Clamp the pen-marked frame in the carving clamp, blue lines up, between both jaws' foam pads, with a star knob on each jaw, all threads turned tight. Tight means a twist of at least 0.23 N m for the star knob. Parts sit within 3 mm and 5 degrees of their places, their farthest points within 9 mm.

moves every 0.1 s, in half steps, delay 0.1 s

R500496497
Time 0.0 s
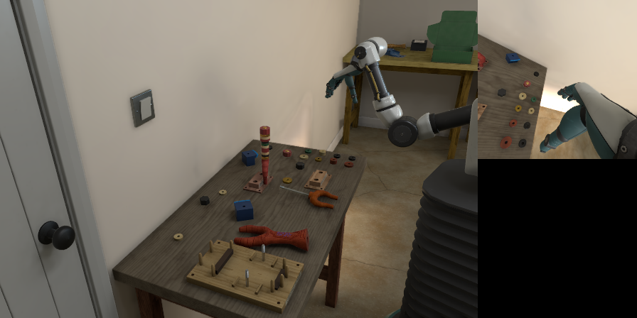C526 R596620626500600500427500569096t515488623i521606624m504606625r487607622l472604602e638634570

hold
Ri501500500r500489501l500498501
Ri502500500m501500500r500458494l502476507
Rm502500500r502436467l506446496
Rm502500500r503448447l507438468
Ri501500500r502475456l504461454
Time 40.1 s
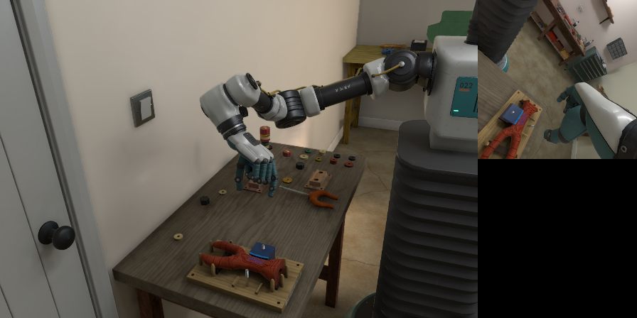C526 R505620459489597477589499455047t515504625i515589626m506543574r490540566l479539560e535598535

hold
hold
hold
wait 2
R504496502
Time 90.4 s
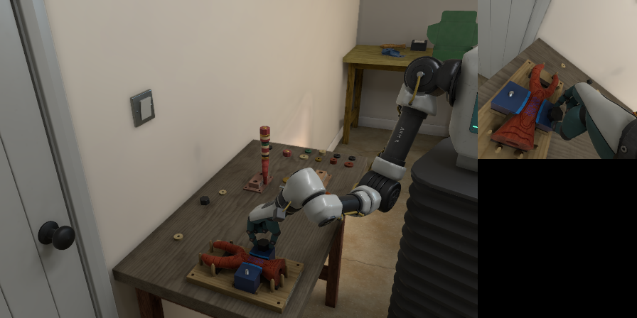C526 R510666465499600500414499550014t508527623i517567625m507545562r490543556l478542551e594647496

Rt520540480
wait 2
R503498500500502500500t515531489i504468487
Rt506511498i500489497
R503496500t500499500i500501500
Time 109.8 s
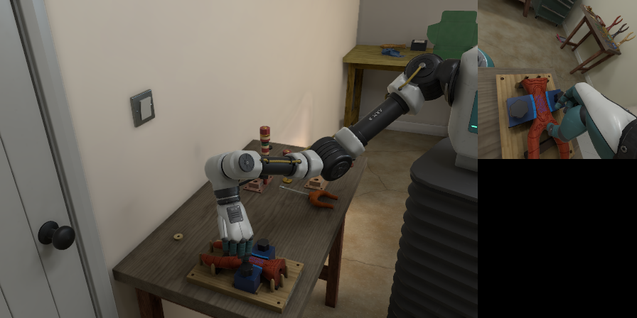C526 R499664453495599511534512407022t515519624i516569625m506544574r490540566l478539559e561624502

R522500472502490499500i500510501
R488498467500490500500i500502500
R468498466497490500500i500498500
R481498467487494495500
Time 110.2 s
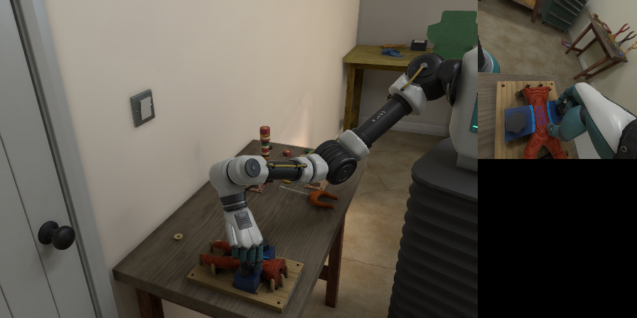C526 R499664446496599510542511410028t515519624i517581626m506544574r490540566l478539559e560620493

R499500474480498492500i498493499
R507500485484500494500i499494499
R507498495493502497500i499498500
Ri500501500
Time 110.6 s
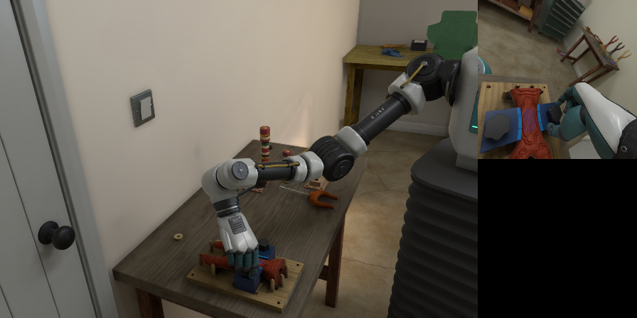C526 R499665442500600500542500409024t515519624i515574625m506544574r490540566l478539559e559618493

R504494499500500500500i500501500
hold
R503496500
R500496507507500503500
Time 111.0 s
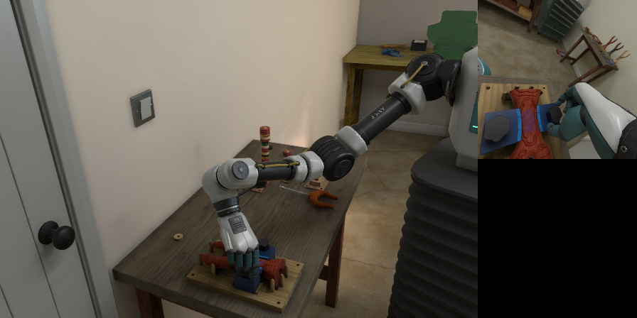C526 R499665442500600500542500409025t515519624i515574625m506544574r490540566l478539559e559618493

R494490519519500509500
R481488518520500510500
R464492508
R456496504i501492500
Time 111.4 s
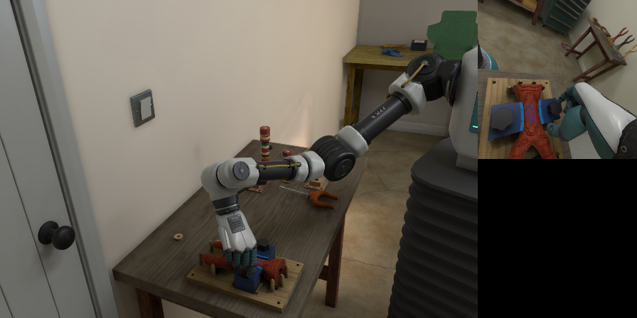C526 R495664445495599510542511410028t515519624i514582626m506544574r490540566l478539559e557614489

R467496516501500502500i501490500
R485496528i501492500
R512496531i500499500
R534496530i500502500
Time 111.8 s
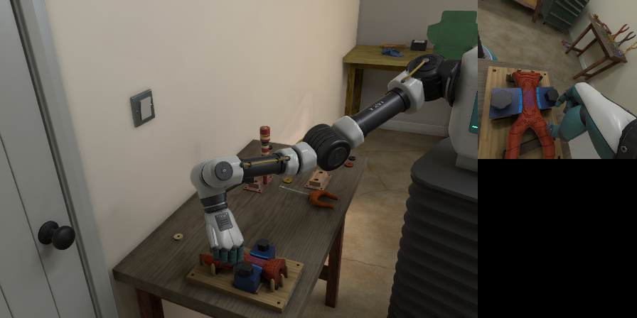C526 R490664449495599510542512410023t515519624i515572625m506544574r490540566l478539559e555610490

R549498524i500503500
R564500514
R560500494i500510501
R540500477i500511501
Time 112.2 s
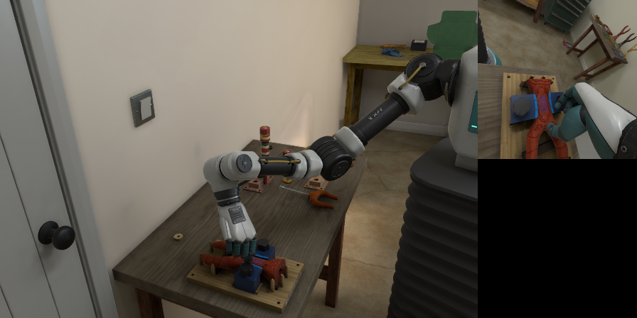C526 R500664453494599510542512410024t515519624i515573625m506544574r490540566l478539559e561624500

R506498467i500504500
R476498466i500499500
R460496472
R450496484i498494500
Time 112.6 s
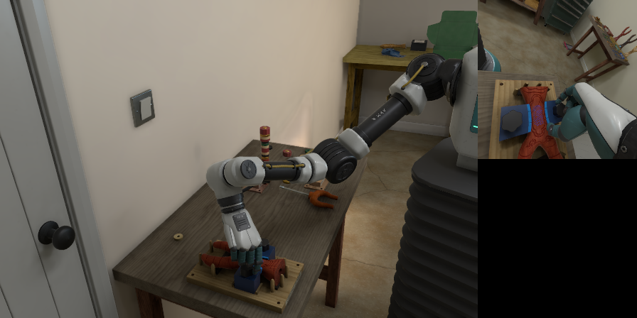C526 R498664445495599510543511410029t515519624i516583626m506544574r490540566l478539559e559618491

R451498500i498490499
R467496519i500488499
R486494529i500492499
R513494532i500499500
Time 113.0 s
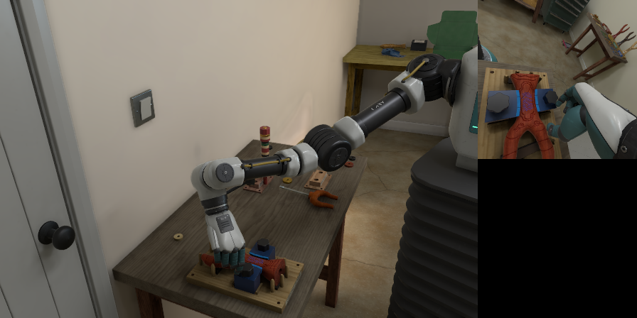C526 R490665448495599510542511410023t515519624i515572625m506544574r490540566l478539559e554607488

R534496530i500502500
R549498524i501503501
R563498512i501507501
R556500492i500510502
